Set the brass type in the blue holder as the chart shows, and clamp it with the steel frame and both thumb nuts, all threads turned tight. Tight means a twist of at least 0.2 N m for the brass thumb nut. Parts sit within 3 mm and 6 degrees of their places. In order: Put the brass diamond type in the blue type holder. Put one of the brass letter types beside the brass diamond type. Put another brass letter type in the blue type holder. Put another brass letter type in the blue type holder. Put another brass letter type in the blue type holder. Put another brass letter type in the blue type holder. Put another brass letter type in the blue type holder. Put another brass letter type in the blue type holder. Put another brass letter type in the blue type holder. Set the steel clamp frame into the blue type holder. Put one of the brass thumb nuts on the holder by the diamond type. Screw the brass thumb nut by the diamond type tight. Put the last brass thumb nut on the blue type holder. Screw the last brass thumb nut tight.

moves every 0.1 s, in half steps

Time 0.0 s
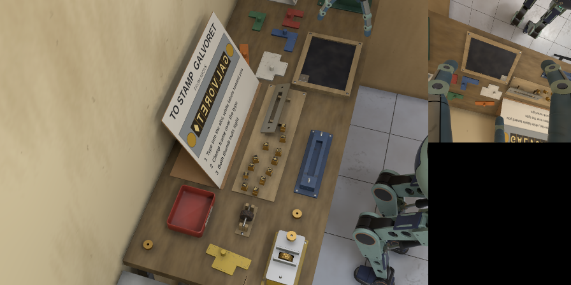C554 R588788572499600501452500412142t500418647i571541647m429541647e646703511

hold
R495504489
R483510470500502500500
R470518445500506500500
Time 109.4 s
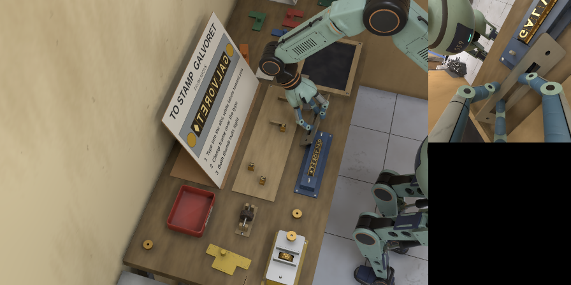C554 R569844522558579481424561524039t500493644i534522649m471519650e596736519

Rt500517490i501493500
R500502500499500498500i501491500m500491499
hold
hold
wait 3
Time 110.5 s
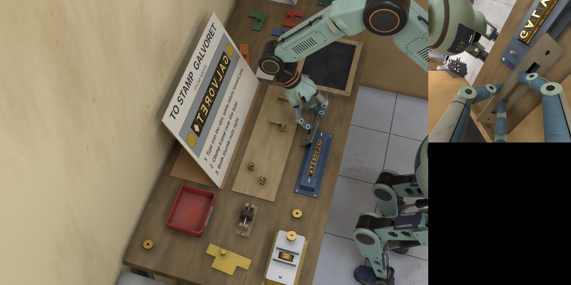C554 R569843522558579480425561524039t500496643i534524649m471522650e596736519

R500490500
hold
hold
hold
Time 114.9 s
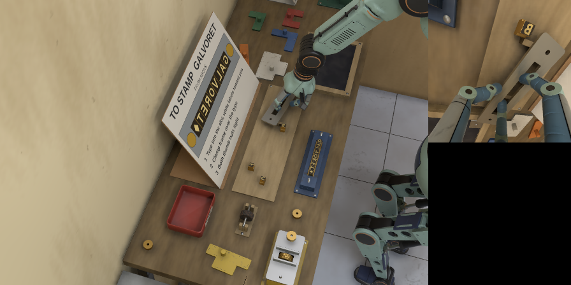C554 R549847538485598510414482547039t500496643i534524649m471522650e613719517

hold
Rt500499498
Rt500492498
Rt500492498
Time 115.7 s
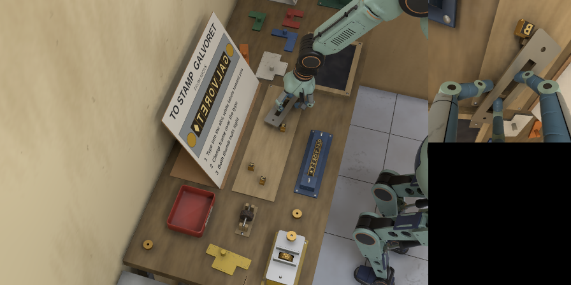C554 R549847538486598510414482547042t500479640i532515649m472512648e613719517

hold
hold
hold
hold
R502494499
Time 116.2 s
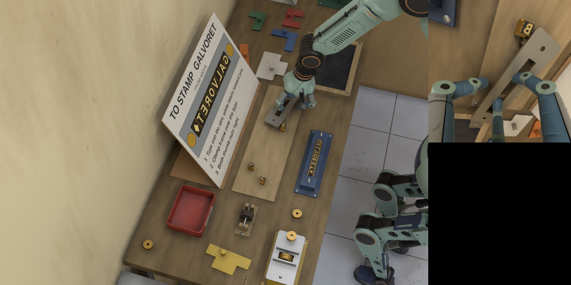C554 R549847538486598510414483547045t500471642i530513648m473511648e613719517

R500488500499500498500
R498484501494500492500
R498484501489500485500t500500503i496498499m503498499
R497484502487500482500t500498503
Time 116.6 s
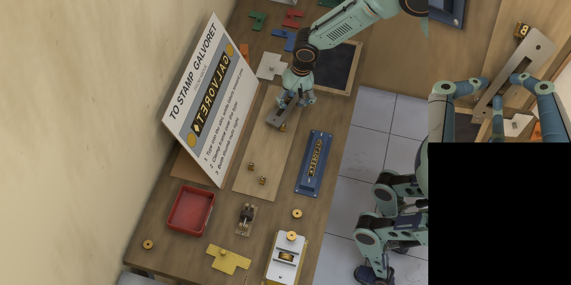C554 R549843538493600505413491548039t500471643i526511647m477509647e613719517

R497486502487500482500t500497503
R498492501492500489500t500497503
Rt500497502
hold
hold
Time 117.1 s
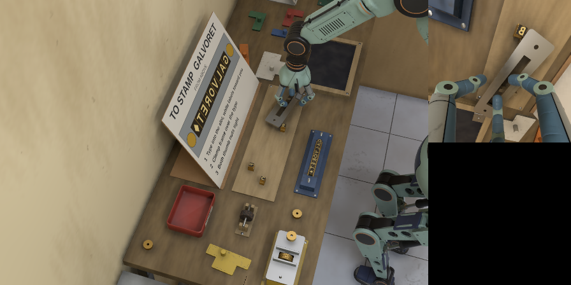C554 R549842538500600500412500548040t500467646i524511647m478508647e611721518

R500500500
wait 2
Rt500483500i507507499m494508499
Ri508508500m493508500
Ri508508500m492508500
Ri510507500m490507501
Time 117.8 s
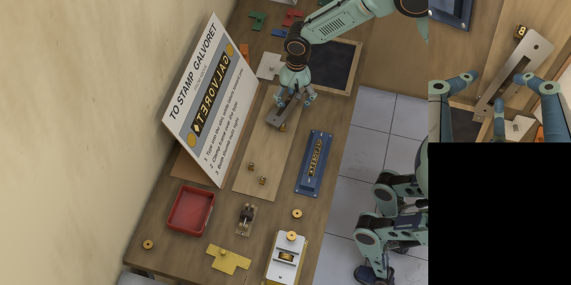C554 R549842538499600500412500548062t500451647i531517647m472515647e611721518

Ri510506500m490507500
Ri509505500m490507500
Rm492505499
hold
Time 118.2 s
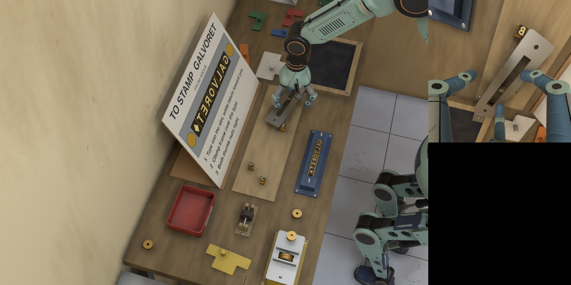C554 R549842538499600500412500548079t500450646i541524647m461523647e611721518

hold
hold
R489502505501504504500m499500500
R478504511501506512500
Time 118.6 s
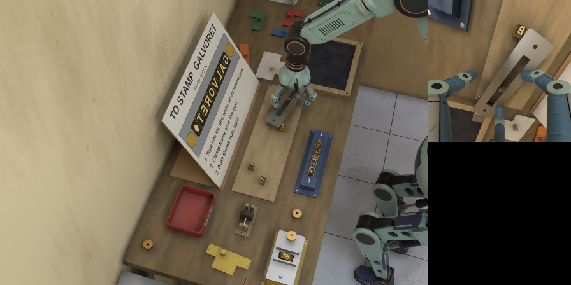C554 R548842539498600500413498549082t500450646i542524647m458524646e611721519

R478510511503506510500
R483516507502504506500
R488518504
R496516501
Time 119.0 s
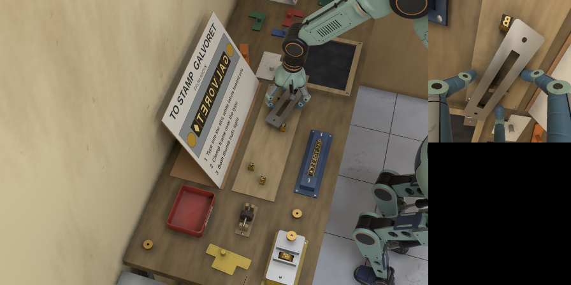C554 R544845540493600501414494551082t500450646i542524647m458524646e609723520

R500510500
hold
hold
R501502502
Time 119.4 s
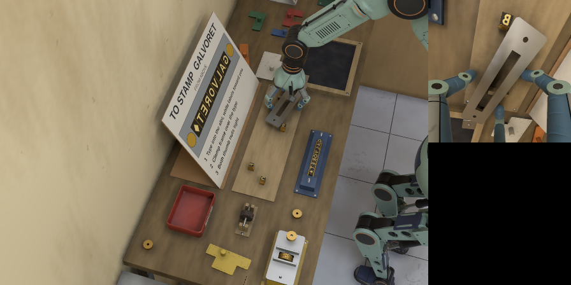C554 R544846541493600501415493551082t500450646i542524647m458524646e608724520

hold
R503502500
hold
hold
hold
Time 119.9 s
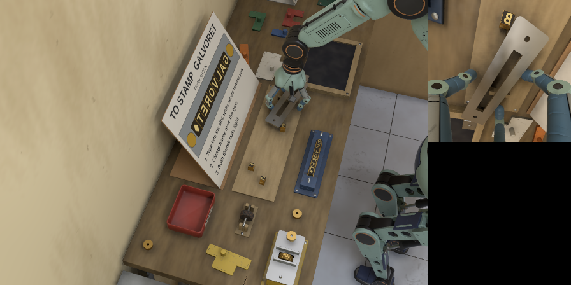C554 R544846541493600501415493551082t500450646i542524647m458524646e608724520

Rt500516501
hold
Rt500516500
Rt500513499
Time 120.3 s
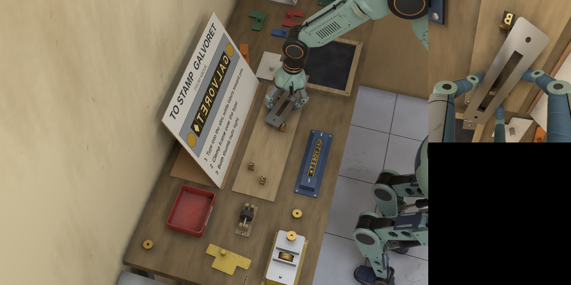C554 R544846541493600501415493551074t500463648i542525647m458525646e608724520

Rt500518496
Rt500521494i501498499m499498501
Rt500523492i501494498m499495501
Rt500524491i501490498m500492501
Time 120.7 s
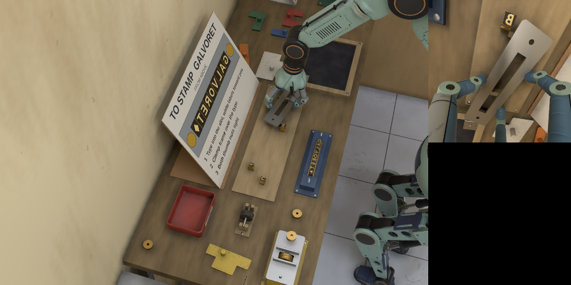C554 R545847540493600501415494552073t500468647i542529646m457528647e608724520

Rt500523491i500487499m501488501
Ri498486500m502486500
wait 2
R496482501
R498464497
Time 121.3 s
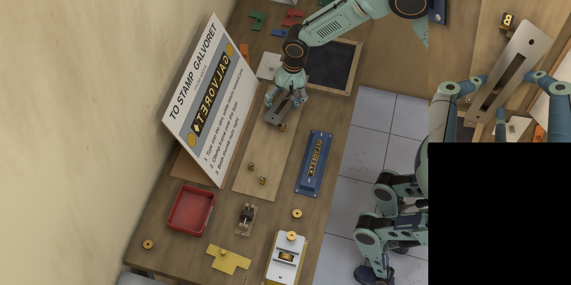C554 R544845541493600502415493552073t500468647i542528646m457527648e609723520

R507458472500496500500t500502499i500495500m501496498
R519462444499492498500t500504498i500491500m500494498
R527476421500490497500t500506497i500488500m498492497
R530490409500488497500t500512497i500486500m499490498
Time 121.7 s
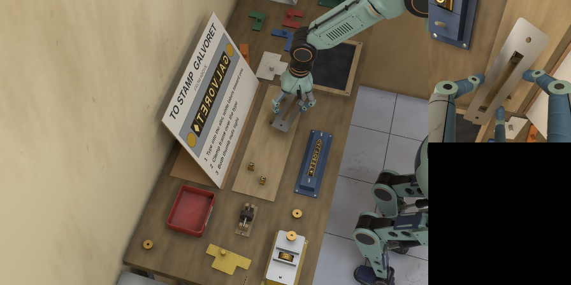C554 R549838527494600502412494546074t500464647i543524647m457525646e615717514

R529498404499486496500t500517495i499487500m499489498
R529498404499486496500t500522494m500489500
R529498404499486496500
R532498405499486496500
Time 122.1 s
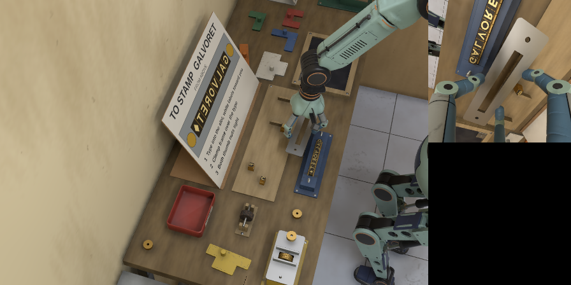C554 R555838506497600502407496537073t500464648i543524647m457525646e618714507

R531498403499486496500
R530498409499490496500t500510498i498501498m501499501
R524506428498492497500t500514497m502499502
R516512454t500518495m502498502
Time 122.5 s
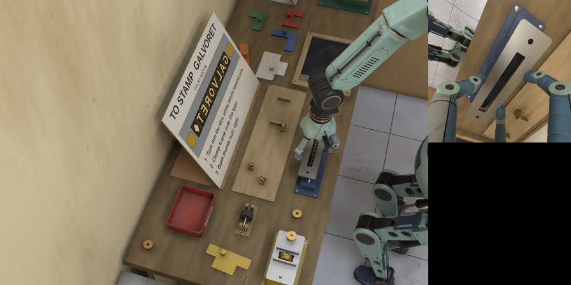C554 R561839489499600501405498530074t500467648i542529646m457528647e620712500

R506508478t500520493i499495498m503494501
Rt500520492i499489499m504488499
R500498500t500519491i498485499m502485498
hold
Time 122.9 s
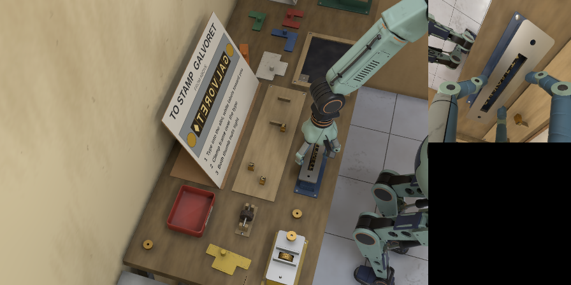C554 R562840487499600501405499530073t500469647i543529645m458529647e619712499

hold
R503500498504500499500t500501500i499491502m500491498
R506502495507502500500t500502501i500487503m500488498
R505504496t500504501i500487503m501486498
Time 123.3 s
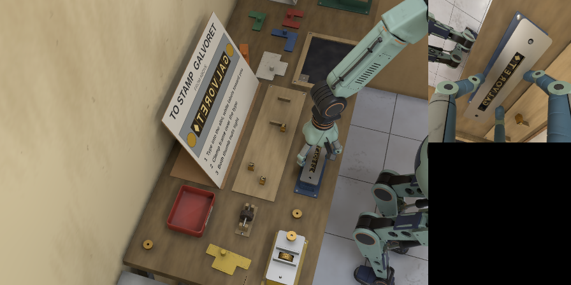C554 R562840486499600504405498531074t500464648i542526648m457524646e619712499

R504508499502500499500t500511499i499486502m502487498
R503498500t500517496i499486499m503489499
Rt500523493i500487498m504492501
hold
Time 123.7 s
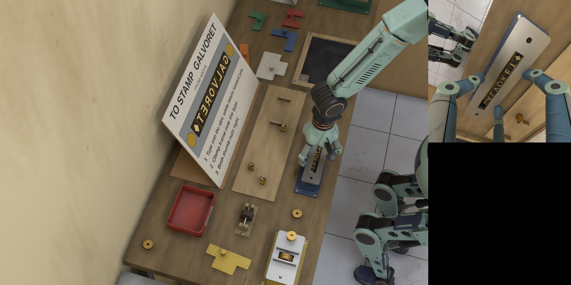C554 R563840486500600504405498531073t500464649i543525649m458523646e619712499

Rt500508497i500501498m501503502
Rt500512495i502502497m500504501
Rt500514494i503502497
R500500500500500503500t500515493i502498497m499499500
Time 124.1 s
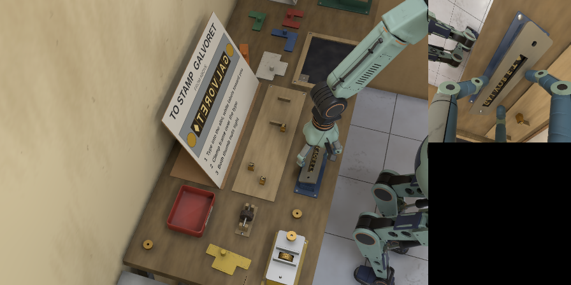C554 R563840486500600505405498531072t500472645i545530646m458527647e619712498

R500498500501500509500t500512495i498493499m499497500
R497496500503498515500t500509498i495487500
R496498501505498514500t500505501i495484501
R500500500498500494500t500502503
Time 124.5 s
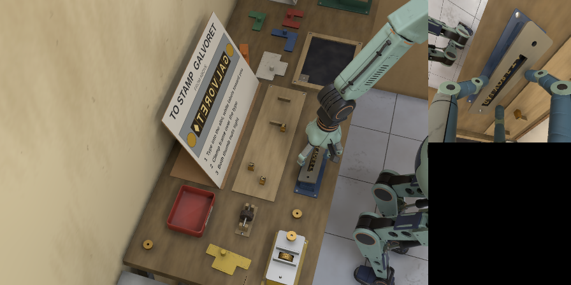C554 R562840486492599507405490531072t500471646i545528646m457525647e621711498

Rt500502502i495484500m501500499
Ri493483499
Rt500498500i495494500
Rt500497499i500506500
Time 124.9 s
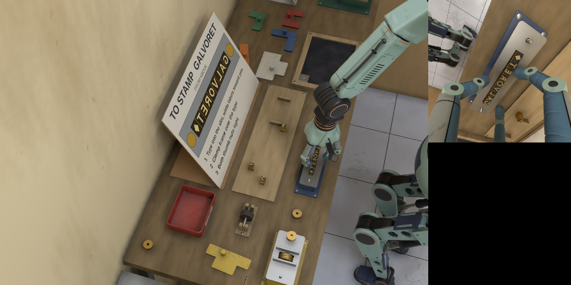C554 R563840486497600505405495531062t500472648i539513646m458525646e620712498

Ri502511501
R500490500t500501499i486500500m510494500
R500468500500496500500i488497500
R492458479499476498500t500502500i489495500m510494500
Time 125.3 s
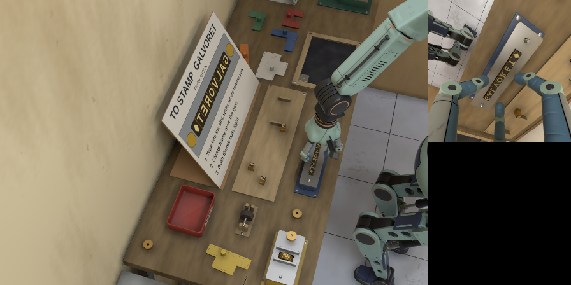C554 R563837486497600505405495530054t500472647i531517647m464521646e622711499

R478464442499444496500i495498500m510494500
R467480418501420494500i495498500m510494500
R465494412500408493500t500503499i497498499m502499499
R467500418498404494500t500509497i488493496m508495497
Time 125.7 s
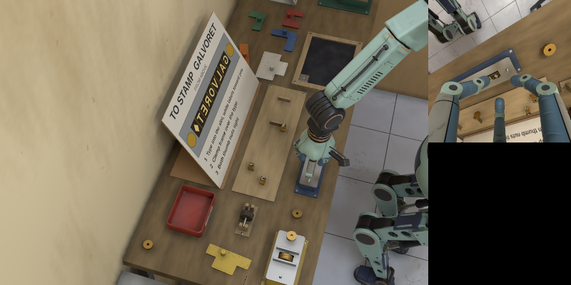C554 R557832471498600504403499476041t500473647i525515647m474515646e619712493

R468500422496404495500t500502499i497498499m503498499
R469500421496404495500t500505498i492495497m510494497
R468502419496402495500t500496501i502501501m498501501
R471514422498404497500t500495502i504502502m498501502
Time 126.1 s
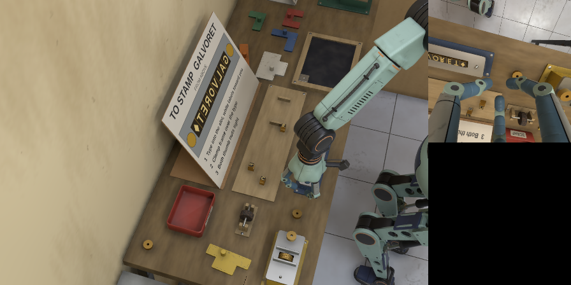C554 R549832451500600502451502413030t500477645i519511645m479512645e612718485

R475536432496410498500
R482548451496428498500
R491550477497456500500
R498538494498478501500
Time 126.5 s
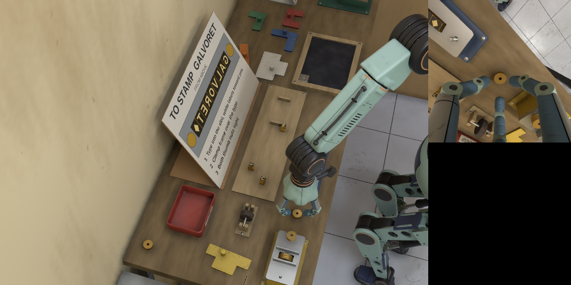C554 R546842442501600501494501400038t500473647i523513647m476514647e605725478

R501516502498492501500
hold
hold
hold
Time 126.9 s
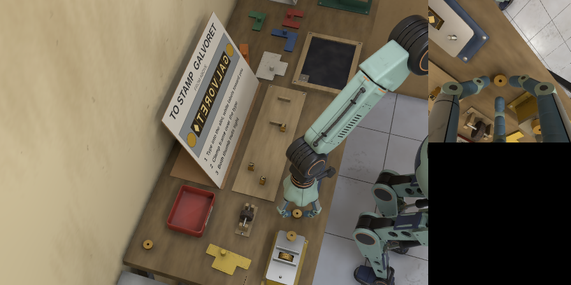C554 R547843442500600500496500400038t500473647i523513647m476514647e604726478

R500516500
R503530500
R503532500
R502524499
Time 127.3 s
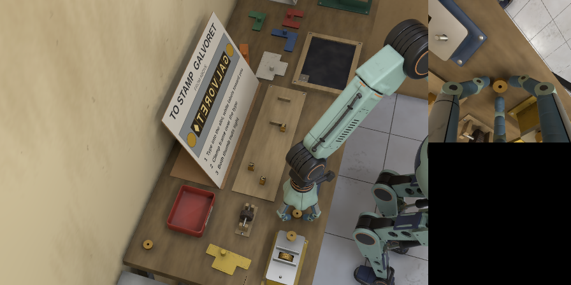C554 R547848442500600500496500400038t500473647i523513647m476514647e602728477

R503514500
hold
hold
hold
Rt500506500i496498500m504498500
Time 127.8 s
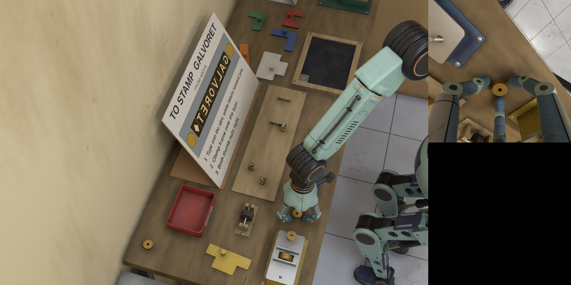C554 R547849442500600500496500400038t500473647i523513647m476514647e602728477

hold
Rt500506500i496498500m504498500
Rt500504500i496498500m504497500
Rt500503500i496498500m504497500
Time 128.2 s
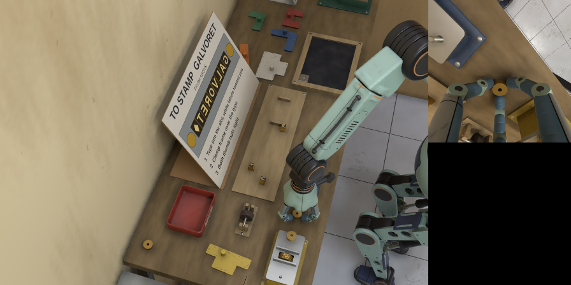C554 R547849442500600500496500400027t500480647i519511647m481511647e602728477

Rt500506498i493496497m507496497
Rt500512495i486492493m514492493
Rt500501500i499499500m501500500
Rt500499500m501500501
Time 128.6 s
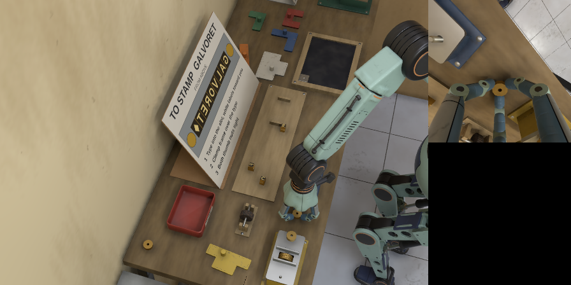C554 R547849442500600500496500400021t500482646i516509646m483509646e602728477

hold
hold
Rt500505498i494497497m506497497
Rt500510496i488494494m511494494
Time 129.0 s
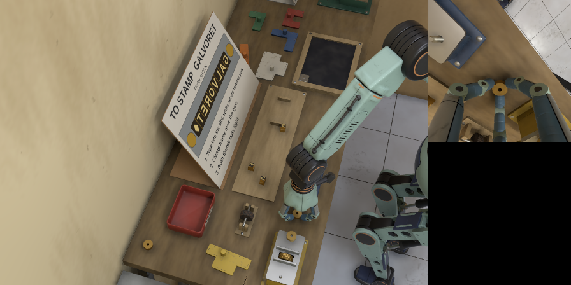C554 R547849442500600500496500400022t500481647i517510647m483510647e602728477

Rt500514494i483490491m517490491
Rt500514494i483490491m516490491
hold
Rt500512494i484491491m516491491
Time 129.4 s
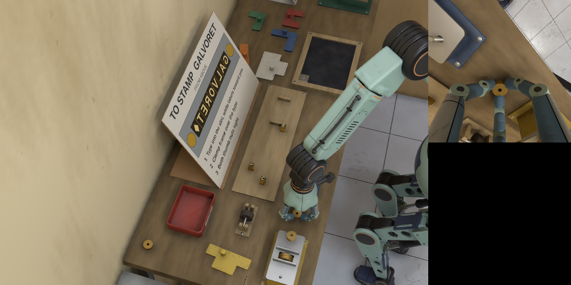C554 R547849442500600500496500400019t500483646i516509646m484509646e602728477

Ri485491492m515492492
hold
hold
R500482500t500511495i486491492m514492492
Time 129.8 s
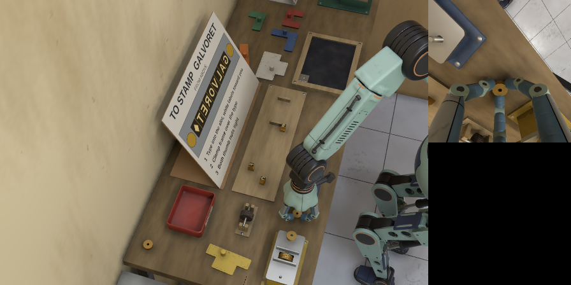C554 R547849442500600500496500400019t500483646i516509646m484509646e602728477

R498460501
R501432504500498500500
R504416509500488500500
R510436525500456500500
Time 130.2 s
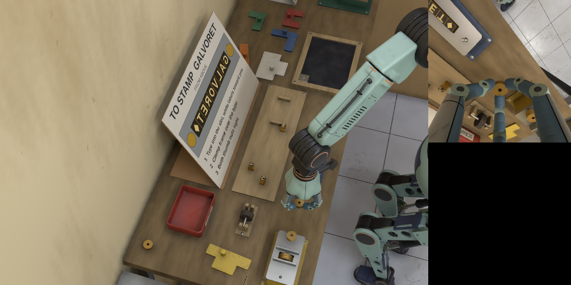C554 R548834444500600500505500400020t500483646i516509646m484509646e608722480

R516464538499424498500
R516488543499410498500
R515498541500408500500
R514500537500406500500
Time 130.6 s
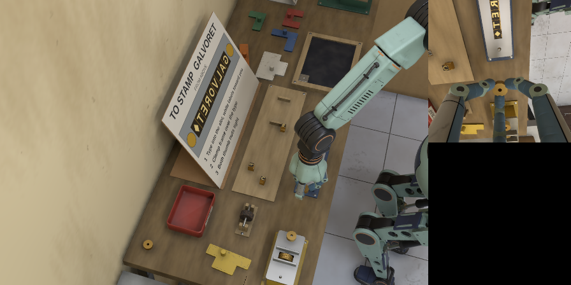C554 R551832453500600500566500425020t500483646i516509646m484509646e613717486

R514498537500404500500
R516500538502408499500
R516500538502410499500
R516506538499412498500
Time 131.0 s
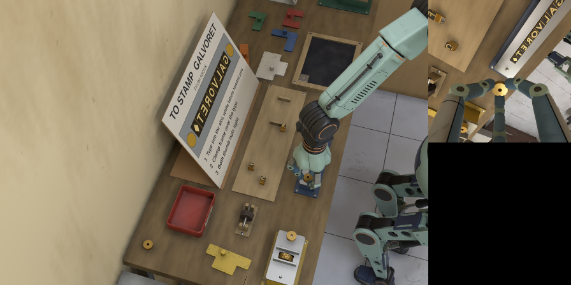C554 R554832461500600500599500484020t500483646i516509646m484509646e616715490

R516512535499420498500
R512518526500440500500
R505520514500462500500
R501516504500482500500
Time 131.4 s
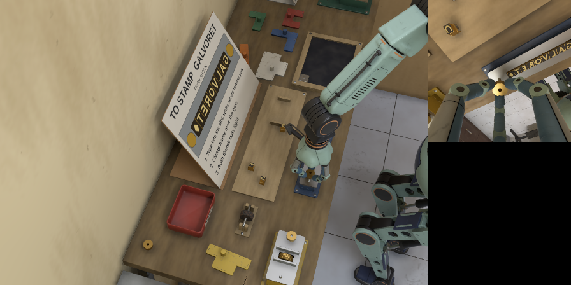C554 R556836466500600500597500523020t500483646i516509646m484509646e616715492

hold
hold
hold
R500502500
R502506499
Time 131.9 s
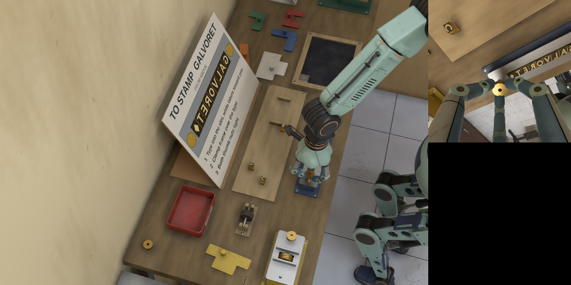C554 R556836466500600500597500524020t500483646i516509646m484509646e615715492

R502508499
R502510499
R502512499
R500512500
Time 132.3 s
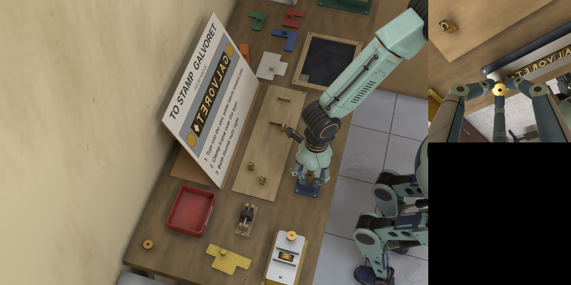C554 R556839466500600500597500524019t500483646i516509646m484509646e614716491

R500510500
R500510500
R500508500
hold
